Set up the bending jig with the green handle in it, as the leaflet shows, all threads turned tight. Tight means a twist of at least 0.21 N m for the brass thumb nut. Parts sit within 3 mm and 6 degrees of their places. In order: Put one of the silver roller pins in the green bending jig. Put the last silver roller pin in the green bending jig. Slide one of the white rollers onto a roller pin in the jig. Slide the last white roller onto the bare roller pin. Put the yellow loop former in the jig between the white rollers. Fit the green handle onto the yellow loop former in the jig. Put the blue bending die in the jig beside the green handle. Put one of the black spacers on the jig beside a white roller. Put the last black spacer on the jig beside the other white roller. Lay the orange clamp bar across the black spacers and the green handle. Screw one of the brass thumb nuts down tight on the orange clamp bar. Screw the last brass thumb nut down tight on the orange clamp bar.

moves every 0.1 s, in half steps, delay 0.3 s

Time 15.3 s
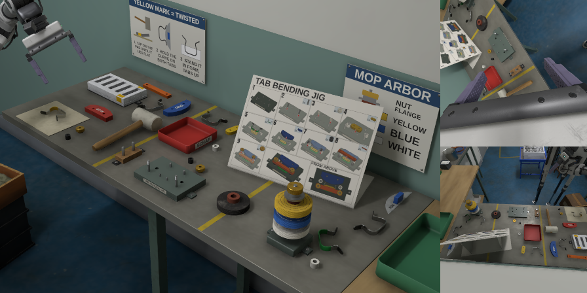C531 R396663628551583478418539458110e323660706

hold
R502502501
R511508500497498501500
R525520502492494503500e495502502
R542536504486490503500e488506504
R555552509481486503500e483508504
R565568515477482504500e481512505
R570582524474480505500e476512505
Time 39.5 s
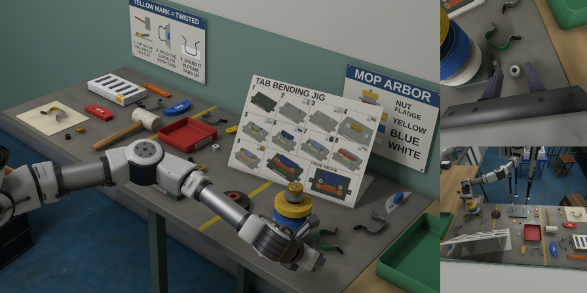C531 R565740530551564558575500434042e461684543

hold
R505512504
R511524511
R511530511499500502500
R508524507
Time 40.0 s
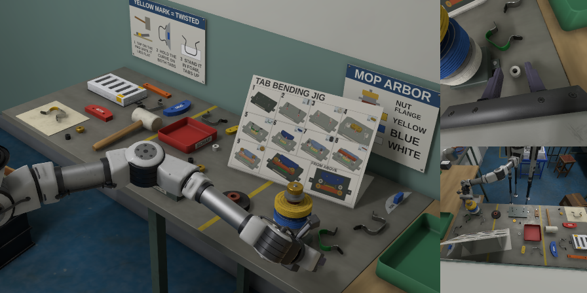C531 R566741531551564558575500434042e461684543

R502514501
R500506500
hold
R500500500500500500460
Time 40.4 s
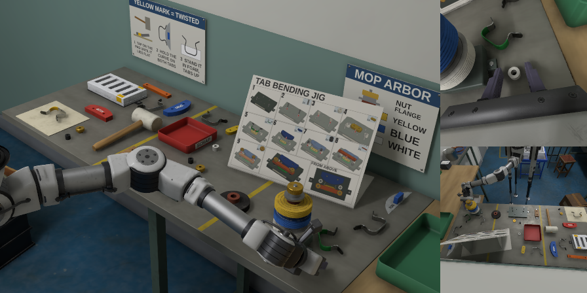C531 R567746532550565558576500434042e462687542

R500500500500500500460
R500500500500500500460
hold
R500500500500500500471
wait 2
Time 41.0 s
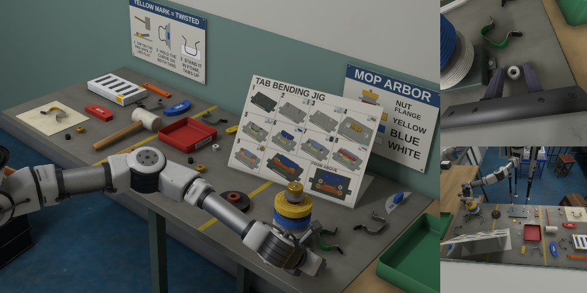C531 R567746532550565558575500434022e461687542

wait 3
R500478500
R500454500
R500440500
R499438502
R499428502e497458503
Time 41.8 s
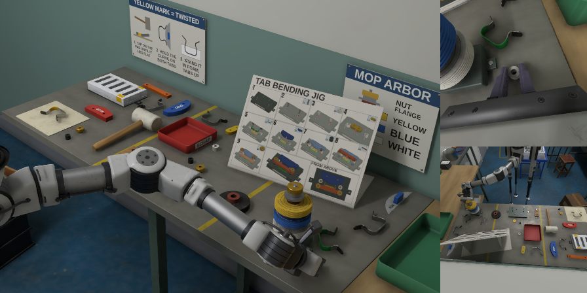C531 R567744532550565558575500434020e461685542

R497410503500498500500e495448502
R490394504500496500500e490440504
R483388510500496500500
R472388515502496501500
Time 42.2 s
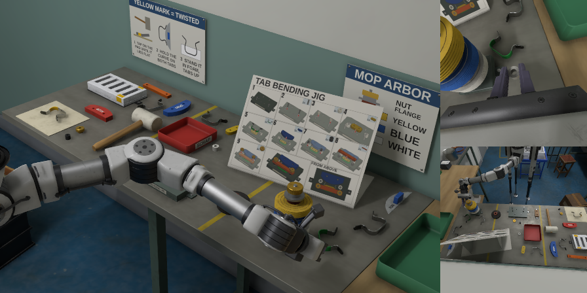C531 R567730532550565557575500434020e460677543

R462392519502496501500
R446402528500496500500
R432416535500496500500
R417436544500496500500
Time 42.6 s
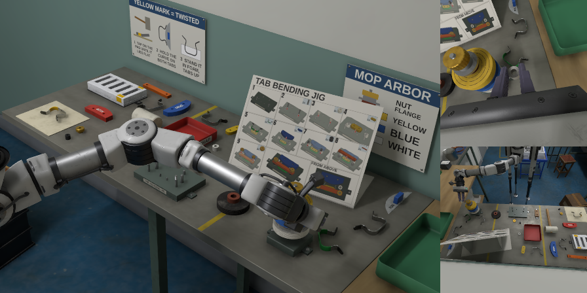C531 R563708534549564559577500436020e456665547

R406456546e435474575
R399478552499496502500e431498584
R396492555499496502500e426502582
R397500562499496502500
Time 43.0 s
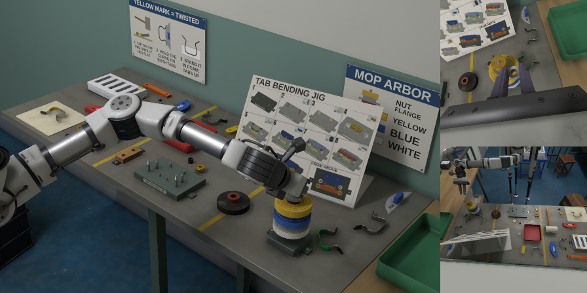C531 R549692542548564560578500438020e445655559

R398502565500496500500
R402502571499494502500
R405502574
R411502581499496502500
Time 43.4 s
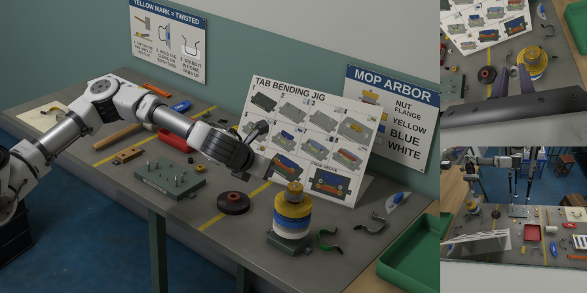C531 R528690553547564561579500439020e429655575

R414504584500496500500
R421502589500496500500
R426502593500496500500
R431502595
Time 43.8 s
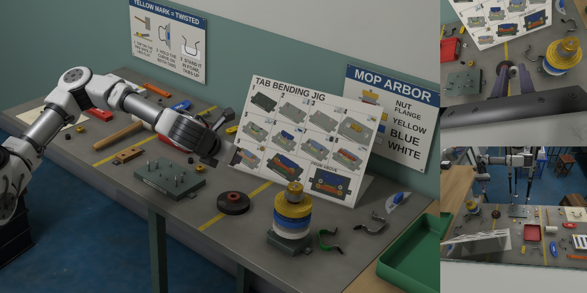C531 R510690568545564562581500441020e409655586

R435506597500496500500
R439516598500496500500
R442532595500496500500
R448554587500496500500
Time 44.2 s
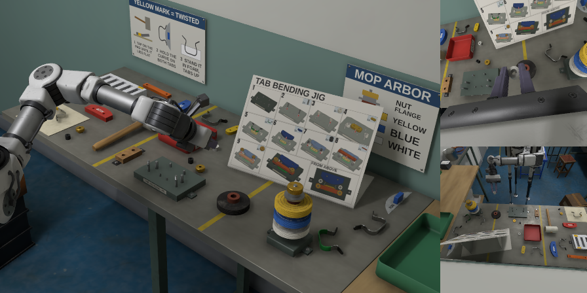C531 R495690586544564563582500443020e388658592

R455572574
R463590559500498500500e450540506
R471602544500496500500e468536504
R481610531e483542506
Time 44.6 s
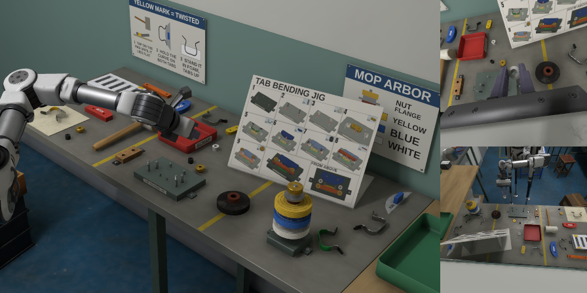C531 R484698604542564564584500445020e372666595

R488610519
R492596510500498500500
R497574503
R498544499
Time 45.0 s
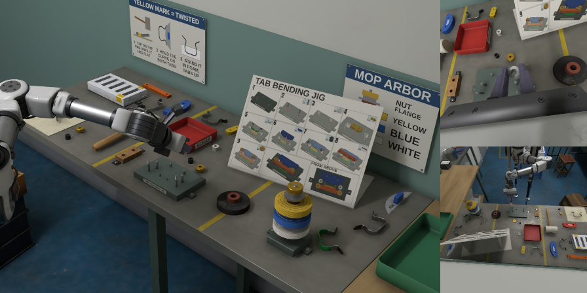C531 R478718613541564565585500447020e367674596

R500520500
hold
hold
R500500500
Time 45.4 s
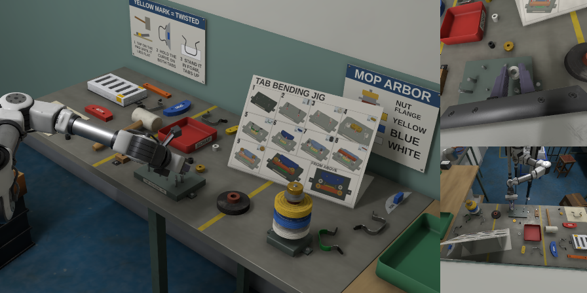C531 R478731614540564566585500448020e368681597

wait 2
R497502501
R496504500
R496508500
R496510500
R497512501
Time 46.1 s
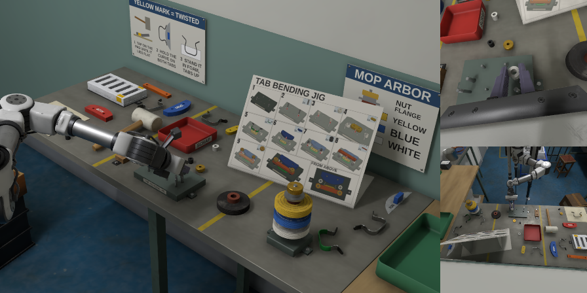C531 R477732614540564566585500448020e367681597

R500512500
R500512500
R500512500
R500512500
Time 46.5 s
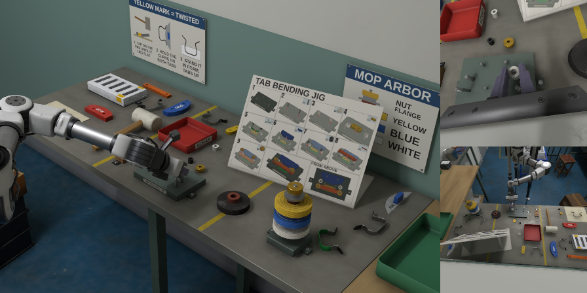C531 R477734614540564566585500448020e367682597

R500514500
R500514500
R500512500e505498504
R500510500e504500500
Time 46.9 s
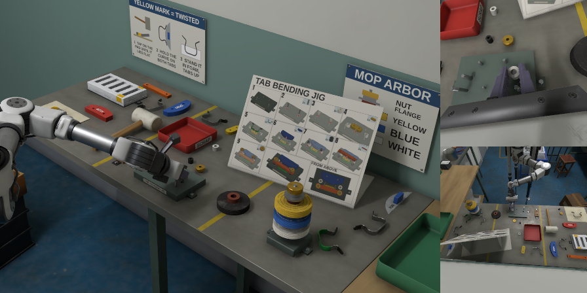C531 R477736614540564566585500448020e367684597

R500510500e504502500
R500514500
R500510500
R498512499
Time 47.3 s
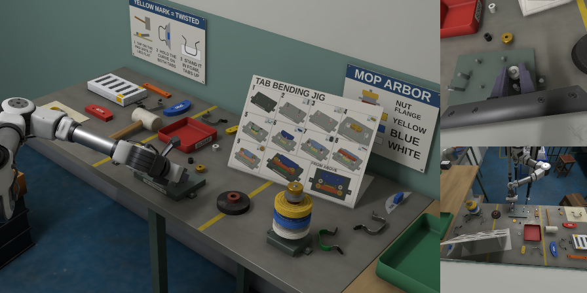C531 R477739614540564566585500448020e368684597

R500506500
hold
hold
R500502500500500500500
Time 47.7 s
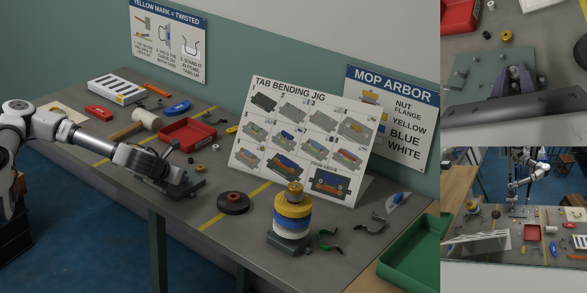C531 R477740614540563566585500448020e368685597

hold
hold
hold
R500500500
hold
hold
hold
R500500500500500500510
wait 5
R500494500
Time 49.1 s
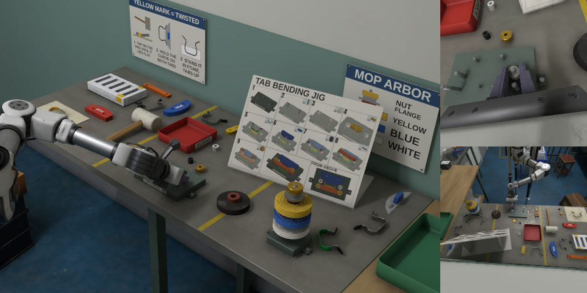C531 R477740614540564566585500448030e367685597

R500468500499500502500
R503446508
R514454536
R527482567
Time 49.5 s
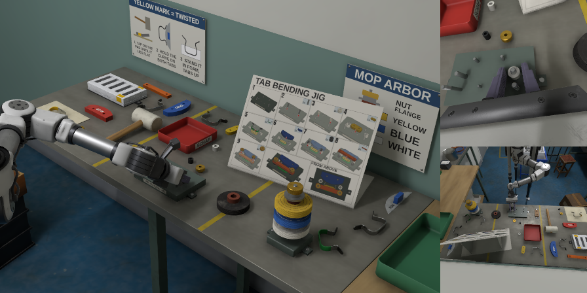C531 R477738614540564566585500448030e367684597

R537504590
R543510597500500500512e529504503
R543512602
R544512604
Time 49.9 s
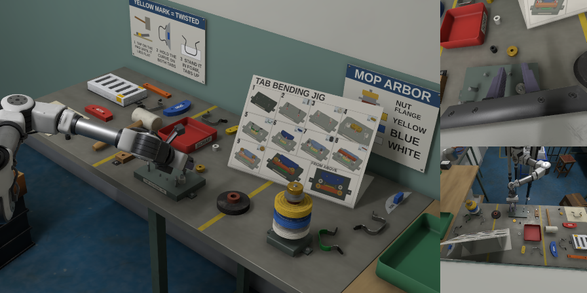C531 R481733625540564566585501448030e370682597

R542514603
R542516603501500498500
R541516601
R540518594
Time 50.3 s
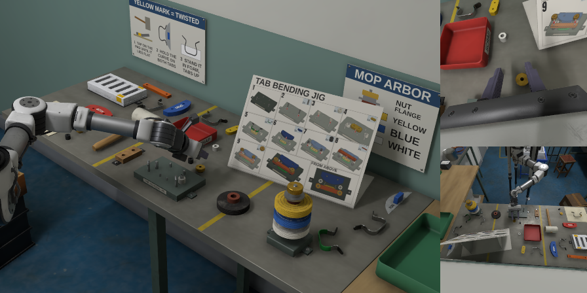C531 R490735646539565565585501448042e378684598

R533518578e556516495
R524518557e543510494
R513512531
hold
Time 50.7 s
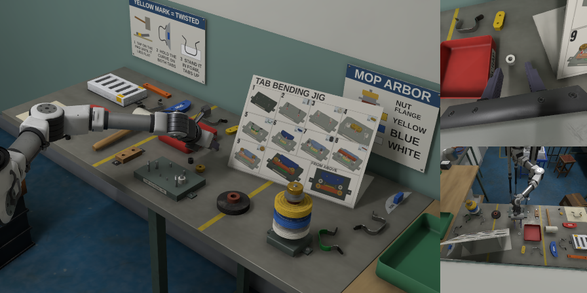C531 R497739664540565565585500448042e390688597

hold
R498500499
hold
R501508507
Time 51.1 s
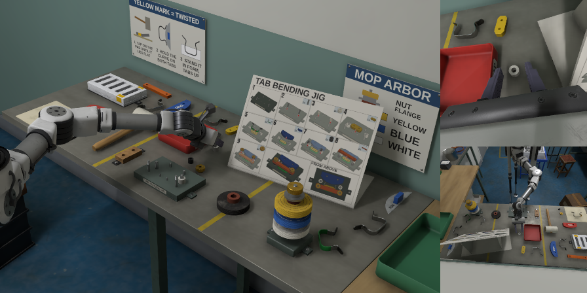C531 R499740668540564565585500448042e393689596

R507518516
R508528516
R506528511
R502518505
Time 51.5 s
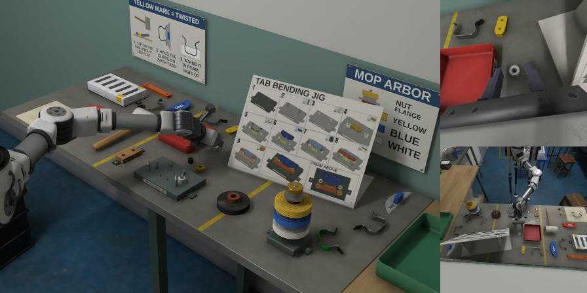C531 R499742669540564565585500448042e394690596

R501508503
hold
R500500500500500500460
R500500500500500500460
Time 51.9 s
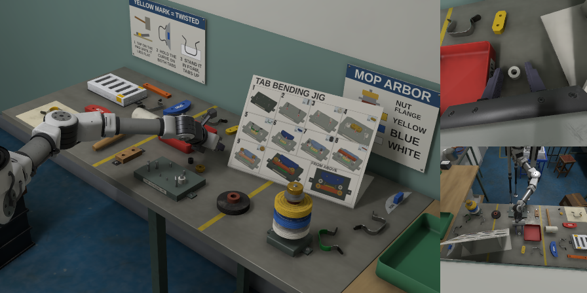C531 R500746671540564565585500448042e396692596

R500500500500500500460
hold
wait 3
R500500500500500500463
hold
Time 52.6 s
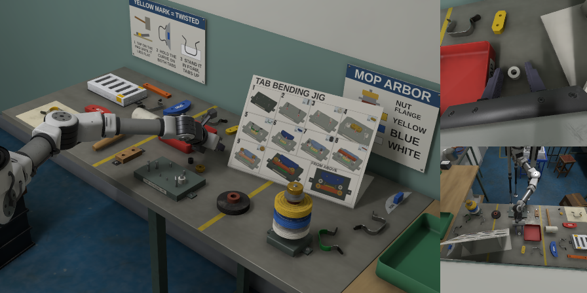C531 R500746671540564565585500448037e396692596

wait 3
R497468497
R492436488
R479416466
R464424445
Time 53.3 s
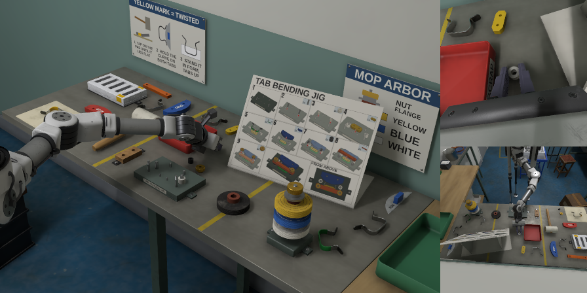C531 R500746671540565565585500448020e395692596

R447440429500508500500
R432460423500516500500e392460501
R419478422497522501500
R412488424497522501500
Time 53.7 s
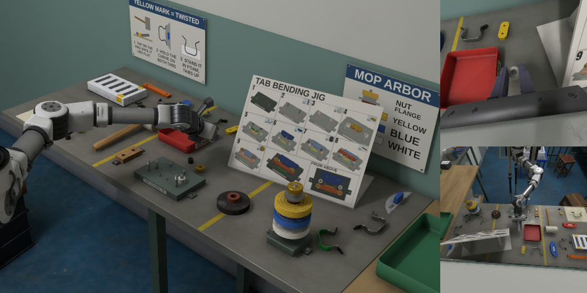C531 R495731663540564565585500448020e384683597

R406496428497522501500
R403500431500522500500e378486470
R403508435500522500500
R409516437498522499500
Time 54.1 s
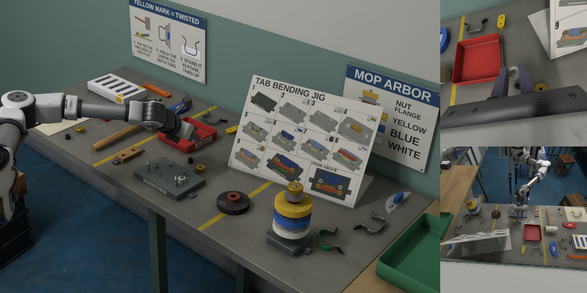C531 R479726648549564559577500436020e360678595

R429526452498520499500
R453532466498514499500
R477528482499508502500
R490516492499504502500
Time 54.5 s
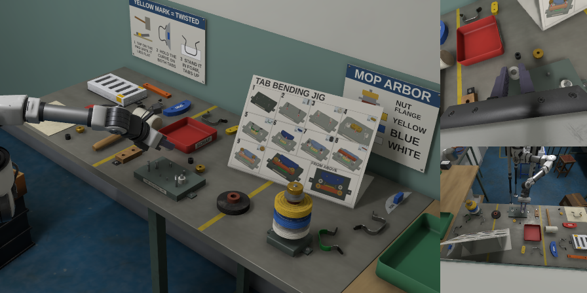C531 R461727635557564552567500426020e338677588

hold
hold
hold
R499502502
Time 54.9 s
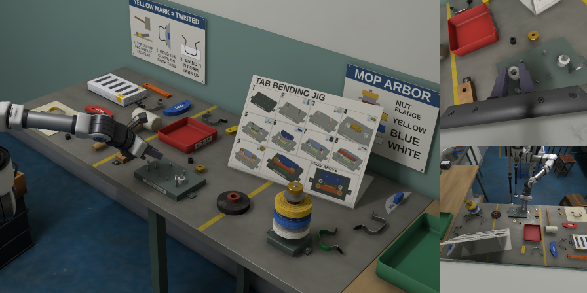C531 R457731632559565548563500422020e334679586

R497506501
R497510501
R497512501
R500512500e504498502
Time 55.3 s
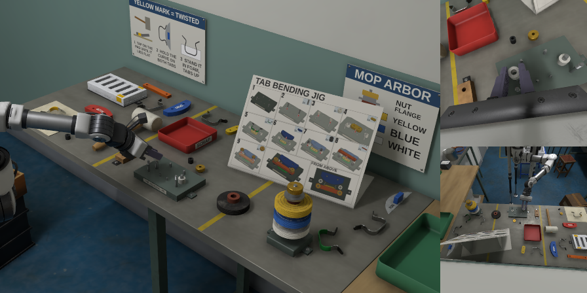C531 R456732632559565548563500422020e334679586

R500512500e504498502
R500512500e504504502
R500514500e497512501
R500514500e497512501
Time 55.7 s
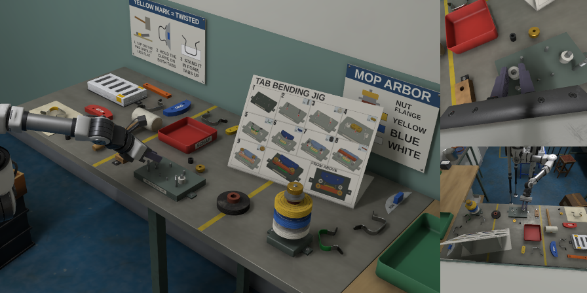C531 R456734632559565548563500422020e335680586

R500512500e502508501
R500514500e502512501
R501512498e502512501
R500508500e502508501
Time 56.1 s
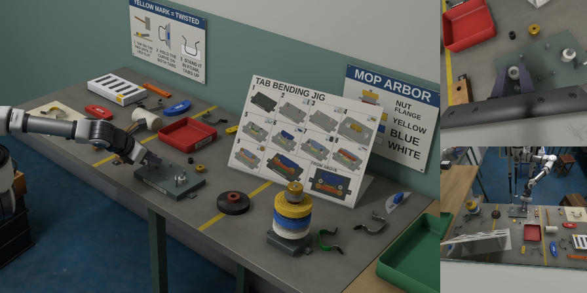C531 R456737632559565548563500422020e335682586

R498512499e502512501
R500512500
R500510500
R500512500
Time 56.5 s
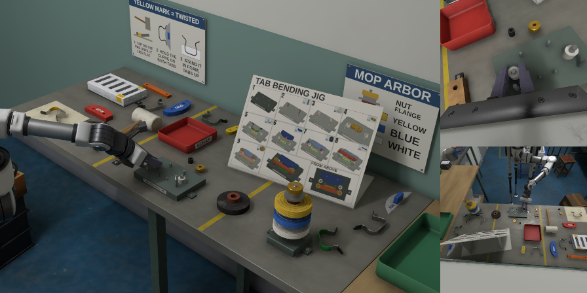C531 R456740632559565548563500422020e335684587

hold
hold
R500502500500500500500
hold
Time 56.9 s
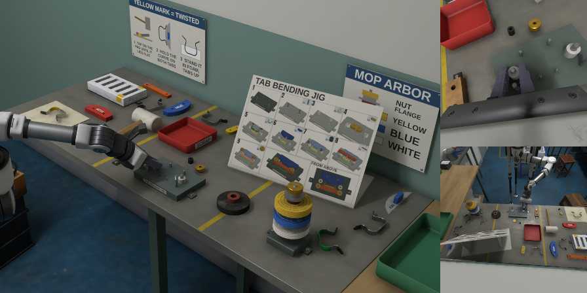C531 R456740632559564548563500422020e334685587

hold
hold
R500500500
hold
hold
hold
R500500500500500500510
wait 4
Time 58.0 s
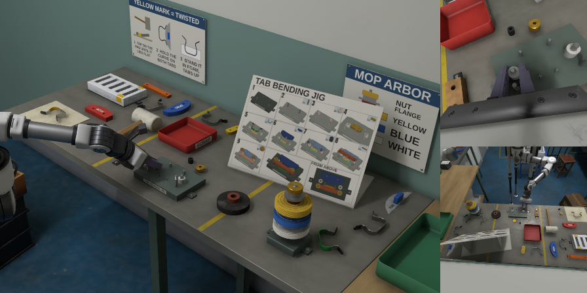C531 R456740632559564548563500422020e334686586

hold
R500494500
R500470500499500502500
R499448508
R499450534497496503500
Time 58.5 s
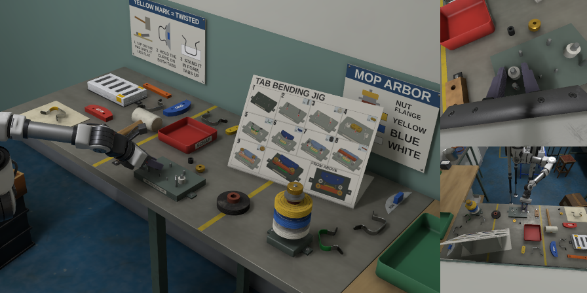C531 R456740632559564548563500422030e334685586

R497472566496492505500
R498488590493488506500e535468514
R496494600493488506518e541476517
R495494604495488507500e546484519
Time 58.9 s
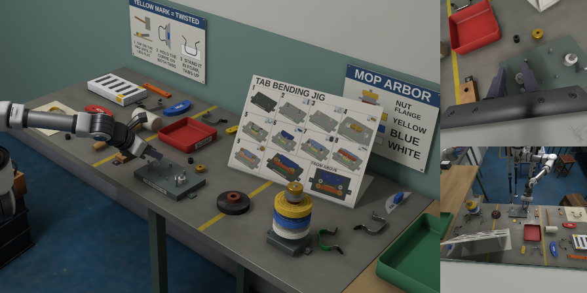C531 R456732638557566549565500424030e337677587

R495494604495488507500e550494520
R495494604495486507500e551496518
R495494604495486507500
R494494601495488507500
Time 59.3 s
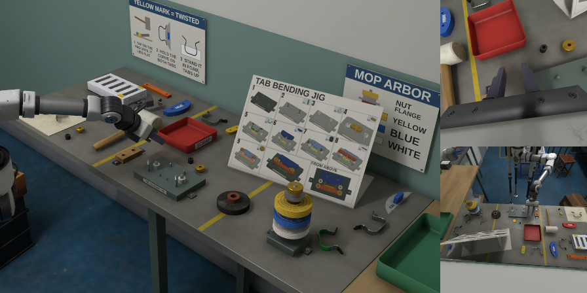C531 R455730658550571550571500429030e346674591

R496496595493488506500
R496498578494490504500
R498498558497492503500
R498498532
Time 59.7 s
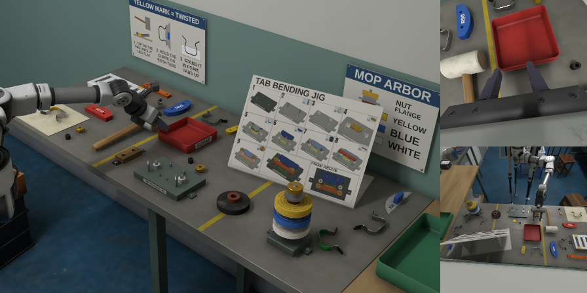C531 R454729678542575550576500436048e357675595

hold
hold
hold
B504499500
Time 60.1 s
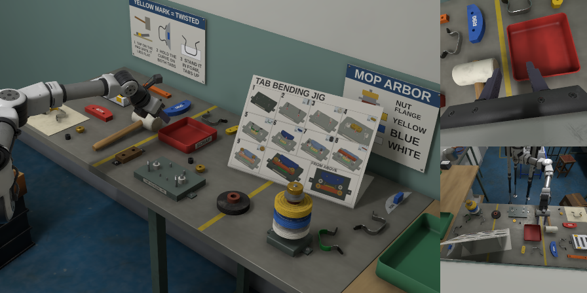C531 R454729686540577550578500438048e364677596

B513496500
B526491500
B539486500
B551482499
